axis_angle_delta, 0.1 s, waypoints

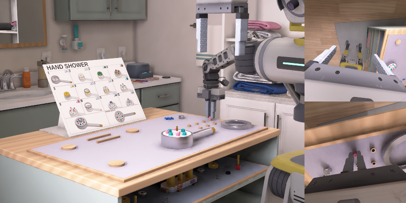R -204 -699 32, 0 0 -100, -29 96 0, 11. L 401 44 377, 0 0 -100, 0 -100 0, 110. Base. Camera 1066 803 442, -54 -83 -18, -84 54 0

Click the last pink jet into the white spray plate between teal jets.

right position: 0.5 0.0 3.1; rotation: -0.34 0.01 -0.94 0.9; gripper: 0.0
base: 0.0 0.0 0.0
